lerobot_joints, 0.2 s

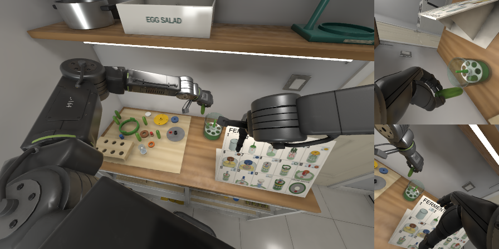R joints 135 22 -117 133 -101 68 -69, 402 -29 1217, 0 0 -100, 100 0 0, 81, tips 13 -10 103, 18 89 104, 3 90 105, -11 90 102, -24 88 86. L joints 98 47 -111 102 59 -34 -6, 612 157 1118, 53 25 -81, -37 93 4, 13, tips 13 -26 104, 20 -51 105, 6 -53 105, -8 -35 50, -18 -34 45. Torso joints 872. Base. Head 24 49. Camera 125 33 1539, 59 27 -76, 41 -91 0
{"right_j1.pos": 134.7, "right_j2.pos": 22.1, "right_j3.pos": -116.8, "right_j4.pos": 132.9, "right_j5.pos": -101.4, "right_j6.pos": 67.8, "right_j7.pos": -68.6, "right_grip.pos": 100, "right_thumb_x.pos": 12.5, "right_thumb_y.pos": -10.4, "right_thumb_z.pos": 103.3, "right_index_x.pos": 17.7, "right_index_y.pos": 89.0, "right_index_z.pos": 104.3, "right_middle_x.pos": 3.3, "right_middle_y.pos": 89.6, "right_middle_z.pos": 105.3, "right_ring_x.pos": -10.5, "right_ring_y.pos": 89.9, "right_ring_z.pos": 102.2, "right_little_x.pos": -23.7, "right_little_y.pos": 87.9, "right_little_z.pos": 85.7, "left_j1.pos": 98.3, "left_j2.pos": 46.5, "left_j3.pos": -111.4, "left_j4.pos": 101.7, "left_j5.pos": 58.6, "left_j6.pos": -33.6, "left_j7.pos": -5.9, "left_grip.pos": 17, "left_thumb_x.pos": 13.3, "left_thumb_y.pos": -26.1, "left_thumb_z.pos": 104.1, "left_index_x.pos": 20.1, "left_index_y.pos": -50.9, "left_index_z.pos": 105.3, "left_middle_x.pos": 5.7, "left_middle_y.pos": -53.3, "left_middle_z.pos": 104.8, "left_ring_x.pos": -8.3, "left_ring_y.pos": -34.5, "left_ring_z.pos": 50.2, "left_little_x.pos": -18.4, "left_little_y.pos": -33.9, "left_little_z.pos": 45.0, "t1.pos": 872.2, "forward.pos": 0.0, "left.pos": 0.0, "turn_left.pos": 0.0, "pan.pos": 24.0, "tilt.pos": 49.3}

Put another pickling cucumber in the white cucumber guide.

{"right_j1.pos": 134.8, "right_j2.pos": 22.2, "right_j3.pos": -116.7, "right_j4.pos": 132.9, "right_j5.pos": -101.3, "right_j6.pos": 67.8, "right_j7.pos": -68.7, "right_grip.pos": 100, "right_thumb_x.pos": 12.5, "right_thumb_y.pos": -10.3, "right_thumb_z.pos": 103.3, "right_index_x.pos": 17.8, "right_index_y.pos": 89.0, "right_index_z.pos": 104.3, "right_middle_x.pos": 3.3, "right_middle_y.pos": 89.6, "right_middle_z.pos": 105.3, "right_ring_x.pos": -10.6, "right_ring_y.pos": 89.9, "right_ring_z.pos": 102.2, "right_little_x.pos": -23.7, "right_little_y.pos": 87.8, "right_little_z.pos": 85.8, "left_j1.pos": 96.4, "left_j2.pos": 33.7, "left_j3.pos": -111.3, "left_j4.pos": 86.5, "left_j5.pos": 63.4, "left_j6.pos": -31.1, "left_j7.pos": -7.6, "left_grip.pos": 0, "left_thumb_x.pos": 13.3, "left_thumb_y.pos": -30.8, "left_thumb_z.pos": 103.0, "left_index_x.pos": 19.8, "left_index_y.pos": -49.3, "left_index_z.pos": 104.8, "left_middle_x.pos": 5.6, "left_middle_y.pos": -50.7, "left_middle_z.pos": 103.8, "left_ring_x.pos": -8.3, "left_ring_y.pos": -34.2, "left_ring_z.pos": 50.9, "left_little_x.pos": -18.3, "left_little_y.pos": -34.0, "left_little_z.pos": 44.8, "t1.pos": 871.6, "forward.pos": 0.0, "left.pos": 0.1, "turn_left.pos": 0.0, "pan.pos": 24.1, "tilt.pos": 49.3}
